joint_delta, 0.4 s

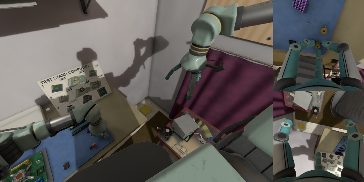R joints -8 125 6 124 -85 81 99, 340 -396 1145, 0 0 -100, 0 100 0, 142, tips 0 -82 147, 71 41 147, -71 41 147. L joints 65 18 -91 99 -147 103 16, 429 29 841, 0 0 -100, 82 -57 0, 24, tips 0 20 146, 17 -10 147, -17 -10 146. Torso joints 433. Base. Camera 99 -37 1475, 63 -30 -71, -43 -90 0

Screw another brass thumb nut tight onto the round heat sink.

L501501493496505487504501t500499500i500500500m501501500 B500500500
